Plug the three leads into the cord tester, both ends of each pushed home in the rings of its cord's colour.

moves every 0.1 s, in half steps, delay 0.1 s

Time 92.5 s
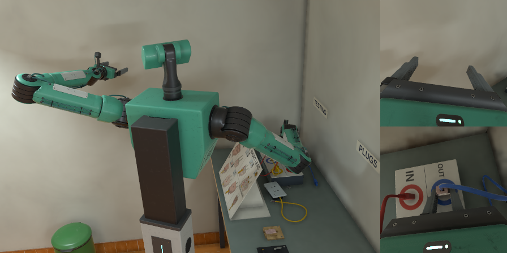C525 R615774741497580560600499506027e605721617 L396633737541507591588523459110e333613606

R502498498
hold
hold
hold
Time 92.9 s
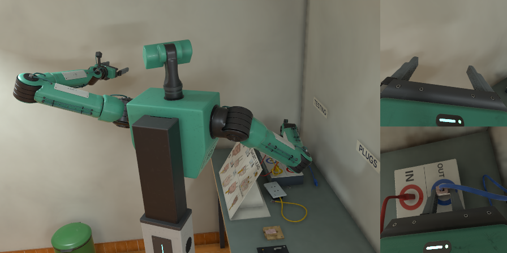C525 R615774741497582558600500506027e605721617 L397633738541507591588523459110e333614606

hold
R501496496498500500513
hold
hold
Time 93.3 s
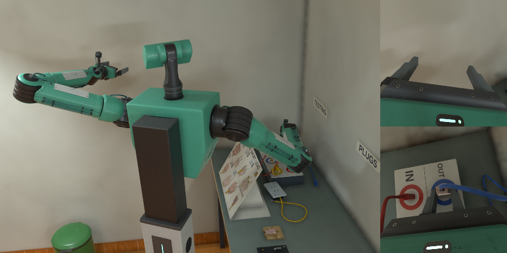C525 R615774741497582557600500506039e605721617 L397633738541507591588523459110e333614606

hold
R500496498
R501484494
R501466485
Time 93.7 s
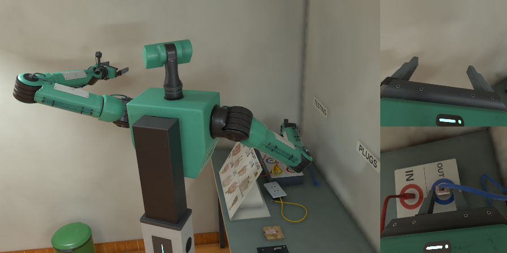C525 R615773741497582557600500505040e605720617 L397633738541507591588523459110e333614606

R502448475
R507432468
R518420453491502498500
R531416436481504496500
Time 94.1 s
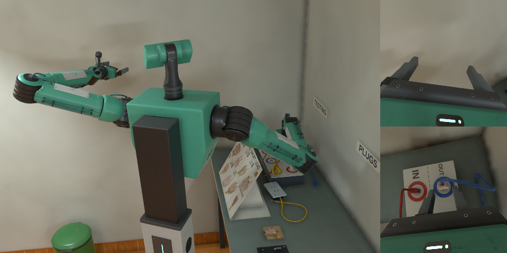C525 R617762735497583556600500505040e610718612 L397633738541507591588523459110e333614606

R545426420472504494500
R555446408464504494500e544446476
R556470395460506495500e539450473
R552494386457506493500e531460466
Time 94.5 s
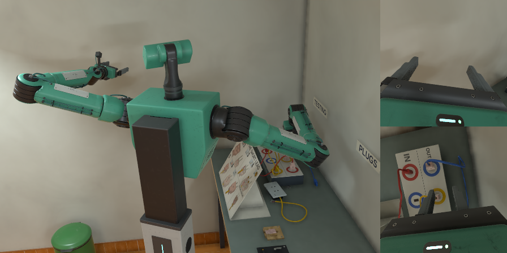C525 R626748718503593537600496502040e619708606 L397633738541507591588523459110e333614606

R547514381459506493500
R543526382459506493500
R541540384459506493500
R539550391459506493500
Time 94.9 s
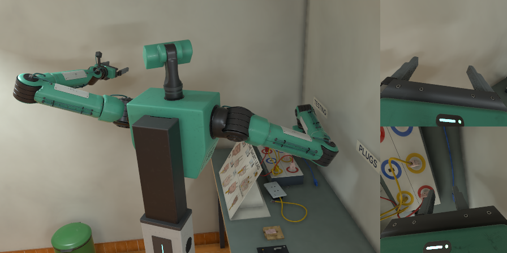C525 R636751693509599508600491499040e625701597 L397633738541507591588523459110e333614606

R535570408464506494500
R529588430470504496500
R520592452483502498500
R512584471493502497500
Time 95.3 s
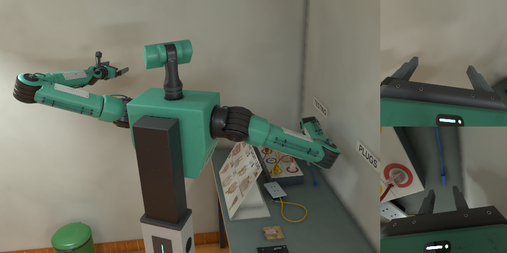C525 R643767675513598484599487498040e625702592 L397633738541507591588523459110e333614606

R507566484
R504544491
R501520496
hold
